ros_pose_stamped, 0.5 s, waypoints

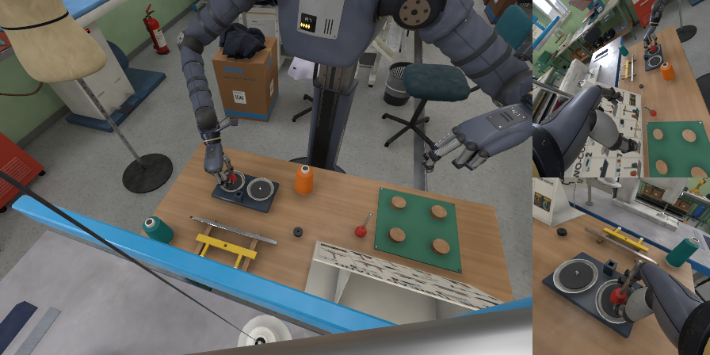R 455 -133 48, -13 34 -93, 93 37 0, 25, tips 11 27 124, 24 66 125, 5 68 126, -11 43 56, -22 42 51. L 339 419 352, 0 0 -100, -64 76 0, 84, tips 15 3 124, 24 -96 125, 6 -96 125, -10 -41 66, -21 -39 60. Base. Camera 804 303 758, -47 -37 -80, -55 83 -6
right_pose: {position: {x: 0.4547, y: -0.1334, z: 0.0475}, orientation: {x: -0.552, y: -0.813, z: -0.105, w: 0.152}}
right_gripper: {position: 0.0252}
right_thumb: {thumb_x: 0.0111, thumb_y: 0.0267, thumb_z: 0.1236}
right_index: {index_x: 0.0240, index_y: 0.0660, index_z: 0.1250}
right_middle: {middle_x: 0.0053, middle_y: 0.0677, middle_z: 0.1255}
right_ring: {ring_x: -0.0106, ring_y: 0.0429, ring_z: 0.0557}
right_little: {little_x: -0.0222, little_y: 0.0421, little_z: 0.0509}
left_pose: {position: {x: 0.3390, y: 0.4191, z: 0.3515}, orientation: {x: -0.343, y: 0.939, z: -0.002, w: 0.000}}
left_gripper: {position: 0.0841}
left_thumb: {thumb_x: 0.0151, thumb_y: 0.0029, thumb_z: 0.1242}
left_index: {index_x: 0.0241, index_y: -0.0962, index_z: 0.1253}
left_middle: {middle_x: 0.0063, middle_y: -0.0964, middle_z: 0.1254}
left_ring: {ring_x: -0.0099, ring_y: -0.0406, ring_z: 0.0664}
left_little: {little_x: -0.0215, little_y: -0.0388, little_z: 0.0597}
base: {forward: 0.0000, left: 0.0000, turn_left: 0.000}

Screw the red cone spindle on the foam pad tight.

right_pose: {position: {x: 0.4563, y: -0.1337, z: 0.0469}, orientation: {x: -0.557, y: -0.810, z: -0.102, w: 0.152}}
right_gripper: {position: 0.0357}
right_thumb: {thumb_x: 0.0114, thumb_y: 0.0192, thumb_z: 0.1239}
right_index: {index_x: 0.0241, index_y: 0.0727, index_z: 0.1252}
right_middle: {middle_x: 0.0054, middle_y: 0.0741, middle_z: 0.1260}
right_ring: {ring_x: -0.0102, ring_y: 0.0424, ring_z: 0.0560}
right_little: {little_x: -0.0217, little_y: 0.0421, little_z: 0.0510}
left_pose: {position: {x: 0.3395, y: 0.4194, z: 0.3510}, orientation: {x: -0.343, y: 0.939, z: -0.002, w: 0.000}}
left_thumb: {thumb_x: 0.0152, thumb_y: 0.0029, thumb_z: 0.1242}
left_index: {index_x: 0.0241, index_y: -0.0963, index_z: 0.1252}
left_middle: {middle_x: 0.0063, middle_y: -0.0970, middle_z: 0.1255}
left_ring: {ring_x: -0.0099, ring_y: -0.0405, ring_z: 0.0659}
left_little: {little_x: -0.0213, little_y: -0.0388, little_z: 0.0598}
base: {forward: -0.0001, left: 0.0000, turn_left: 0.000}
